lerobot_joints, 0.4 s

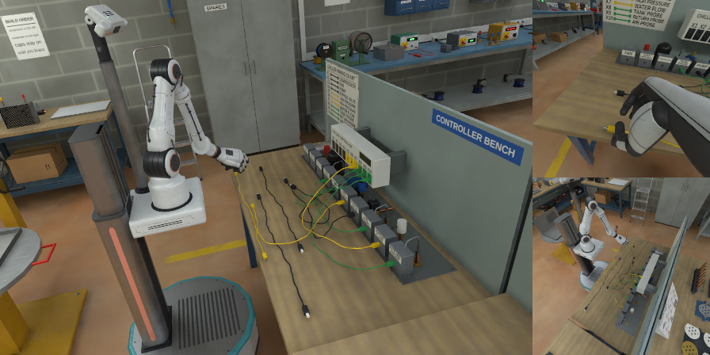R joints -60 23 140 63 -39 31, 381 403 45, 9 45 -89, 99 -15 2, 6, tips 24 47 155, 25 86 157, 9 62 106, -14 57 94, -31 56 84. Torso joints 546. Base. Camera 238 -1368 912, 15 87 -47, 97 -22 -11
{"j1.pos": -60.3, "j2.pos": 22.9, "j3.pos": 140.1, "j4.pos": 63.1, "j5.pos": -39.1, "j6.pos": 30.6, "grip.pos": 5, "thumb_x.pos": 24.2, "thumb_y.pos": 46.5, "thumb_z.pos": 154.7, "index_x.pos": 25.5, "index_y.pos": 86.2, "index_z.pos": 156.6, "middle_x.pos": 9.1, "middle_y.pos": 61.9, "middle_z.pos": 105.7, "ring_x.pos": -13.9, "ring_y.pos": 57.1, "ring_z.pos": 93.6, "little_x.pos": -30.5, "little_y.pos": 55.7, "little_z.pos": 84.5, "t1.pos": 546.4, "forward.pos": 0.0, "left.pos": 0.0, "turn_left.pos": 0.0}

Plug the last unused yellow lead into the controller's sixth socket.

{"j1.pos": -66.6, "j2.pos": 27.4, "j3.pos": 134.3, "j4.pos": 86.6, "j5.pos": -43.2, "j6.pos": 24.3, "grip.pos": 5, "thumb_x.pos": 24.9, "thumb_y.pos": 46.1, "thumb_z.pos": 154.7, "index_x.pos": 25.4, "index_y.pos": 86.3, "index_z.pos": 156.5, "middle_x.pos": 9.0, "middle_y.pos": 61.9, "middle_z.pos": 105.8, "ring_x.pos": -14.0, "ring_y.pos": 57.2, "ring_z.pos": 93.1, "little_x.pos": -30.2, "little_y.pos": 55.7, "little_z.pos": 84.5, "t1.pos": 546.4, "forward.pos": 0.0, "left.pos": 0.0, "turn_left.pos": 0.0}
